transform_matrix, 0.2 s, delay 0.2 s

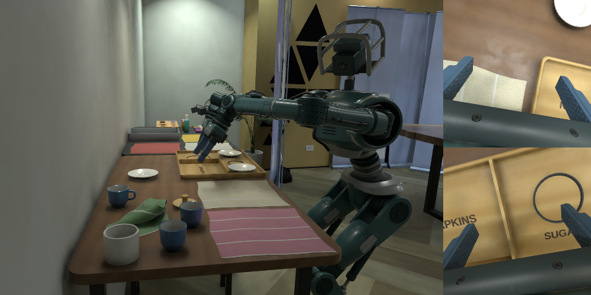R 584 -198 885, 34 -1 -94, 0 -100 1, 110. L 632 92 911, 56 2 -83, 1 -100 -1, 110. Base. Camera 770 1248 1185, -18 -96 -21, -98 18 2
right matrix: 0.941 -0.003 0.339 0.584 -0.001 -1.000 -0.007 -0.198 0.339 0.006 -0.941 0.885; gripper: 0.110
left matrix: 0.831 0.010 0.556 0.632 0.001 -1.000 0.017 0.092 0.556 -0.014 -0.831 0.911; gripper: 0.110
base: 0.000 0.000 0.000

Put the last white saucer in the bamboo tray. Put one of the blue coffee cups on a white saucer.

right matrix: 0.939 -0.003 0.344 0.597 -0.001 -1.000 -0.006 -0.193 0.344 0.005 -0.939 0.884
left matrix: 0.824 0.009 0.567 0.646 0.002 -1.000 0.014 0.100 0.567 -0.010 -0.824 0.912
